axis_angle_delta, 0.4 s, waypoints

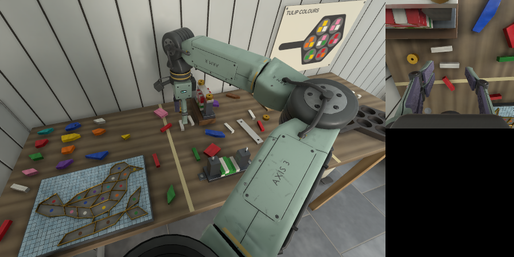R 719 -137 66, 0 0 -100, -100 6 0, 62. Base. Camera 233 -25 486, 67 -21 -71, -30 -95 0

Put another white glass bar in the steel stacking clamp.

position: 0.0 0.0 -4.6; rotation: -0.09 -1.00 -0.02 0.3; gripper: 6.2
base: 0.0 0.0 0.0
